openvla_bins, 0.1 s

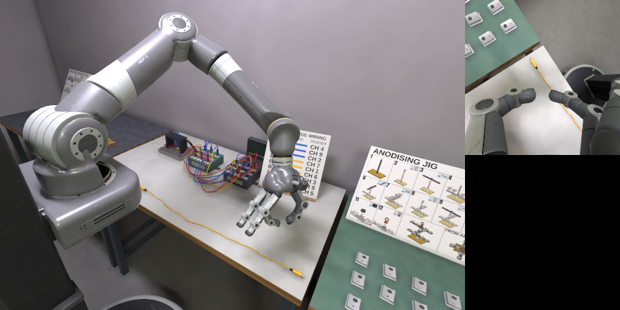R 152 206 722, 4 99 12, -93 8 -35, 22, tips 0 -24 158, 30 125 157, 0 22 160, -30 125 157. Camera 667, 4 -87 -49

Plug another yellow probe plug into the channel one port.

131 137 123 128 108 116 38 128 128 128 128 128 128 128 128 128 128 128 128
